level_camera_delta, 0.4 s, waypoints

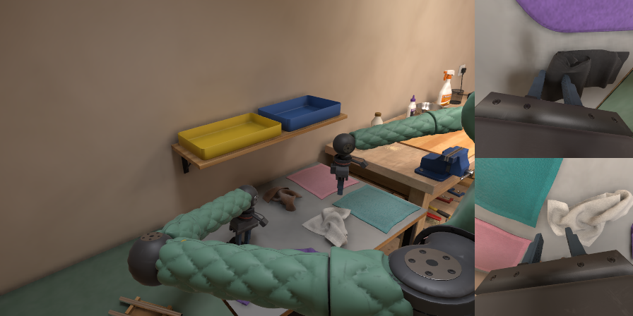R 394 723 1142, 0 100 0, -26 0 -97, 44. L -34 833 952, -13 99 -11, -74 -17 -65, 33. Camera 856, -3 43 90, 100 6 0

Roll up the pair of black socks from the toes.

R499501500500500500500 L496504495502500498490
